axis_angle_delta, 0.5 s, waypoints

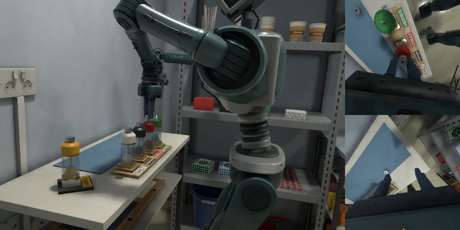R 474 -367 207, 0 0 -100, -49 -87 0, 65. L 379 -41 169, 1 0 -100, -78 63 0, 25. Base. Camera -21 978 369, 28 -94 -18, -96 -29 5

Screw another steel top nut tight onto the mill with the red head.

right position: 0.0 0.0 0.0; rotation: -0.27 -0.10 0.96 0.5
left position: 0.0 0.0 -1.1; rotation: -0.03 -0.20 -0.98 0.3; gripper: 0.0
base: 0.0 0.0 0.0
